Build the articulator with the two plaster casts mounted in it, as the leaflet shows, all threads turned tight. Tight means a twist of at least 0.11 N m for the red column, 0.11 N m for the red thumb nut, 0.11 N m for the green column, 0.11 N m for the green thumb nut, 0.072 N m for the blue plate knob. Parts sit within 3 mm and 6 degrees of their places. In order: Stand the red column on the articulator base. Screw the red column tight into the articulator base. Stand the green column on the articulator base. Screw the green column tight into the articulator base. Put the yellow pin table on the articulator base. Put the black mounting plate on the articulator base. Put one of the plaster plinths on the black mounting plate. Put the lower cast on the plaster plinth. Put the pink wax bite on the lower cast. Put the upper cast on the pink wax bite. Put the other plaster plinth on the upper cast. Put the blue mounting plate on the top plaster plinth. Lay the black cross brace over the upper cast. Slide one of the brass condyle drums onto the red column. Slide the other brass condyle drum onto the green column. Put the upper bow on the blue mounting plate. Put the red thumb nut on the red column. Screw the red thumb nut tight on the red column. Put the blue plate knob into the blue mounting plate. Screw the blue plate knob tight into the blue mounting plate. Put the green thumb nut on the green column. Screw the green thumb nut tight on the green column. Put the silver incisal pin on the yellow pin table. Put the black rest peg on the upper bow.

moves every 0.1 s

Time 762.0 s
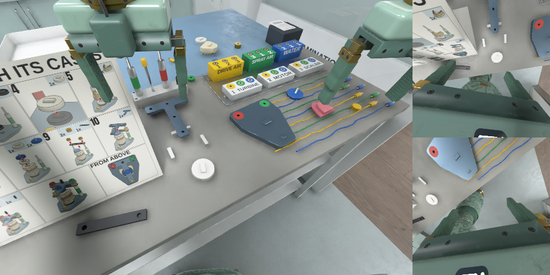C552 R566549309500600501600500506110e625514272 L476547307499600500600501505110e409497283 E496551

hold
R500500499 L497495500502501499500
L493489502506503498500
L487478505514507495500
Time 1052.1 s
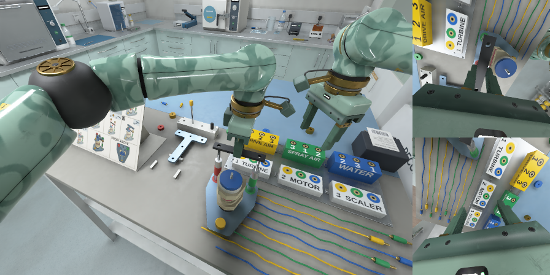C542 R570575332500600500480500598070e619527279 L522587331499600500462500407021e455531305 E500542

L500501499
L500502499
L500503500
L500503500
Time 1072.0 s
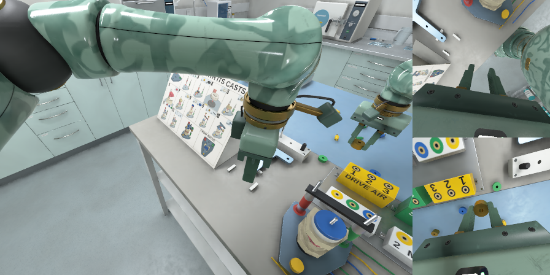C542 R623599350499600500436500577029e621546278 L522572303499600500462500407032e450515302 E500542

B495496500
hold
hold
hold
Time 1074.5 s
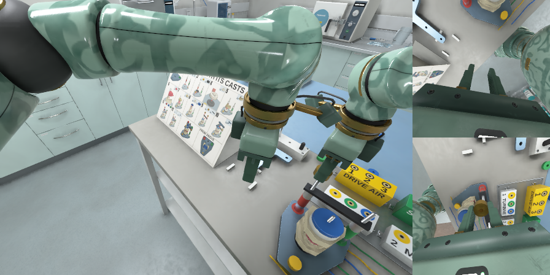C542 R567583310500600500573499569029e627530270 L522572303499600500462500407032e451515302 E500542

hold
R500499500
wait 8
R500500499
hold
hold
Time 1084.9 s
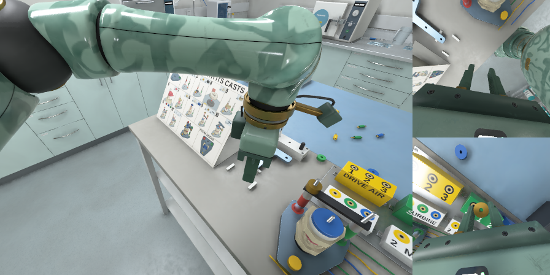C542 R649602309507600506599493510030e639542235 L522572303499600500462500407032e451515302 E500542

R451480485493455511500
R451480484495455512500
R451479484497455513500
R450479484500455514500
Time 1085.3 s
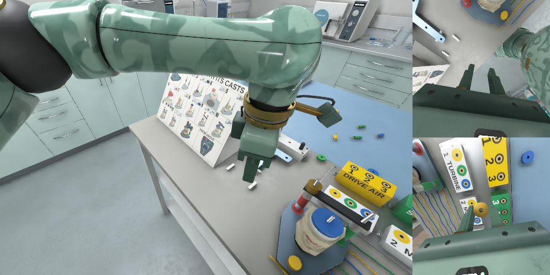C542 R628593303488599499570509570030e640542232 L522572303499600500462500407032e451515302 E500542

R450479484502456514500
R449478484503458515500
R446476483505458516500
R445476483507460516500
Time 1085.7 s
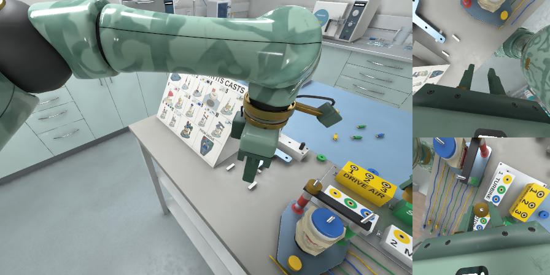C542 R606584296470595492512512599030e640541231 L522572303499600500462500407032e451515302 E500542

R445477482508464515500
R451485484507470513500
R461496487505478511500
R477506493503488507500
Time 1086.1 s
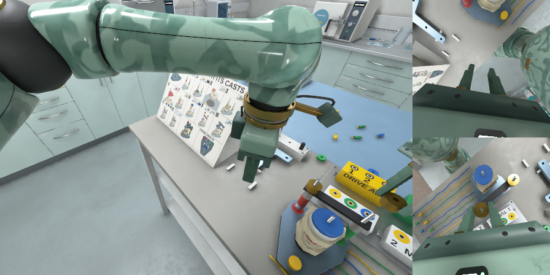C542 R587580290459590487471501596030e640540232 L522572303499600500462500407032e451515302 E500542

R491511497
R498508499500499501500
hold
hold
hold
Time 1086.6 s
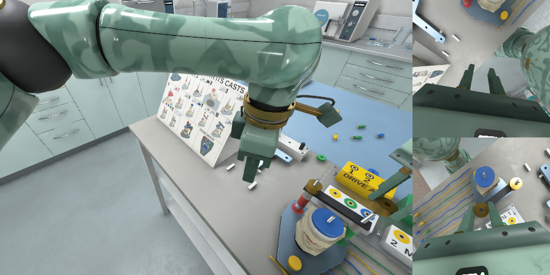C542 R586583290458590486470500595030e640541232 L522572303499600500462500407032e451515302 E500542

hold
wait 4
R499504499
R499508498
R499507499
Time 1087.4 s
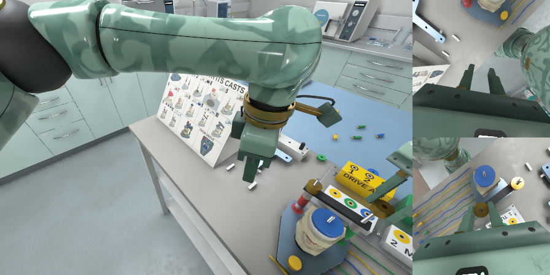C542 R586585290458590486469500595030e640541232 L522572303499600500462500407032e451515302 E500542

R499505499
R499503499
R500501499
R500501500
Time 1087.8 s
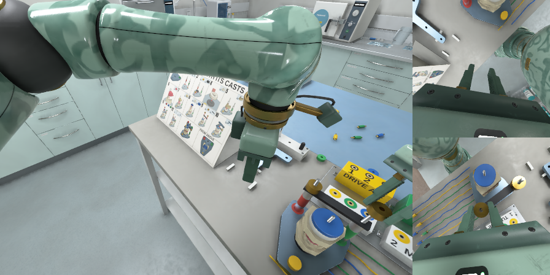C542 R586586290458590486470500595030e640541232 L522572303499600500462500407032e451515302 E500542

R500502500
R500503500
R500503500
hold
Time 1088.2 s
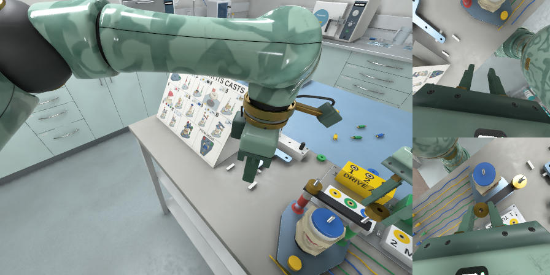C542 R586588290458590486470500595030e640541232 L522572303499600500462500407032e451515302 E500542

hold
hold
R500506499
R500513499
R499517499
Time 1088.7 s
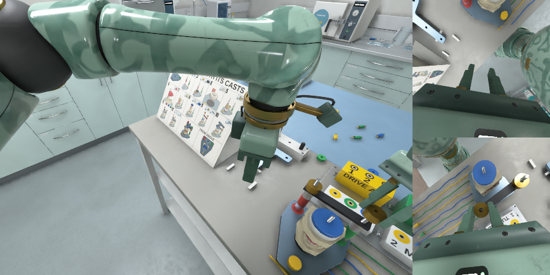C542 R586591290458590486470500595030e640541232 L522572303499600500462500407032e451515302 E500542

R499517500
R500512500
R500506499
R500502499
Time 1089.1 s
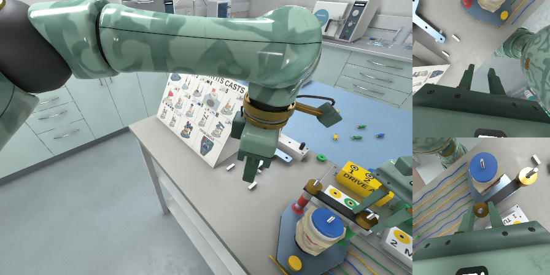C542 R586597290458590486470500595030e640542232 L522572303499600500462500407032e451515302 E500542

hold
hold
R500500500500500500514
hold
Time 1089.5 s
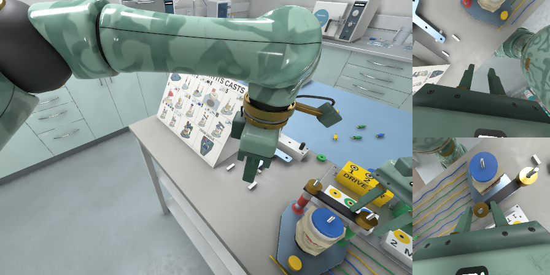C542 R586597290458590487470500595044e640542232 L522572303499600500462500407032e451515302 E500542

hold
hold
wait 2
R500491499
R501484501501500499514
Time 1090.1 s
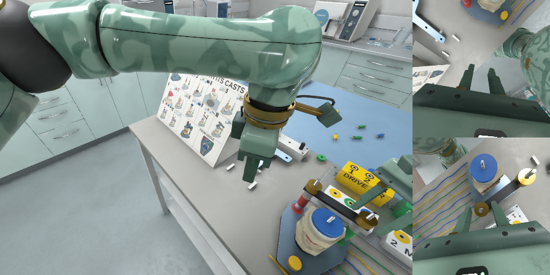C542 R586594290458590487470500595044e640542232 L522572303499600500462500407032e451515302 E500542

R510484512503499495500
R520489525505498491500
R528503537507497486500
R533515545507495483500
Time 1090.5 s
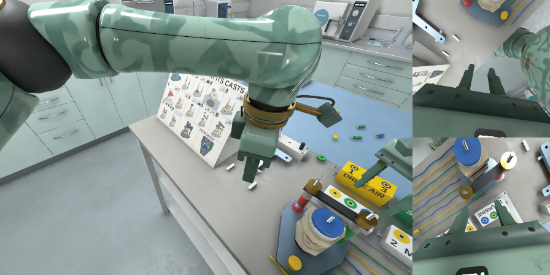C542 R596593302474596493466498594058e639541238 L522572303499600500462500407032e451515302 E500542

R532518549506493482500
R527516553505492482500e489500544
R517512556503491482500e482499553
R505508558502490484500e476500556
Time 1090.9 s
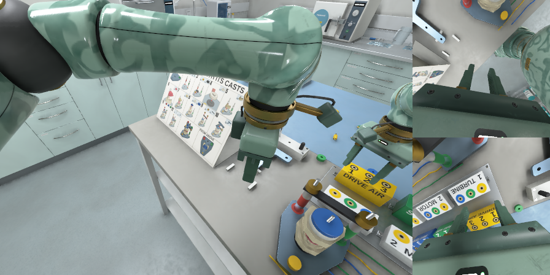C542 R606599326499600496454504589058e634542258 L522572303499600500462500407032e451515302 E500542

R490507556502490488500e471501555
R476506551501492492500
R464506544501493495500
R455507538502493498500
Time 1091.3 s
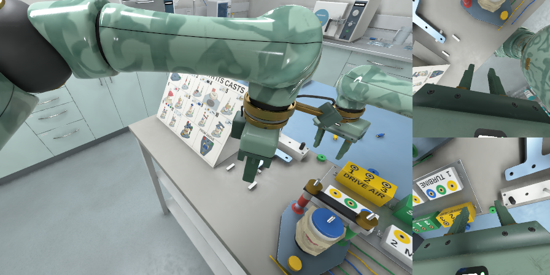C542 R594602347510599497444508583058e620542280 L522572303499600500462500407032e451515302 E500542

R450508532502494501500
R446510527502495503500
R444511522502496505500
R443512518502496506500
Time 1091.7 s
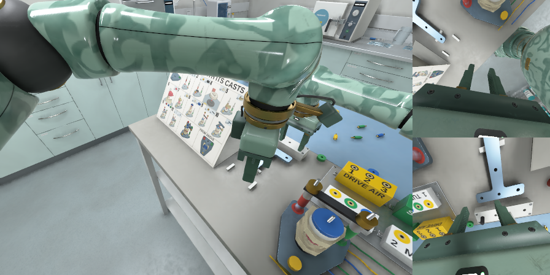C542 R571606359505600499438504579058e604546294 L522572303499600500462500407032e451515302 E500542

R452517512501497505500
R465521507501498504500
R480520503
R493516501
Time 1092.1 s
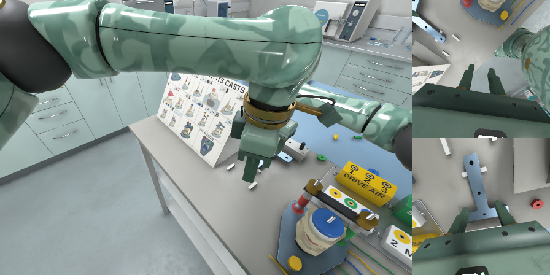C542 R558614362500600500436501577058e594551299 L522572303499600500462500407032e451515302 E500542

R499508499
R500502499
hold
hold
hold
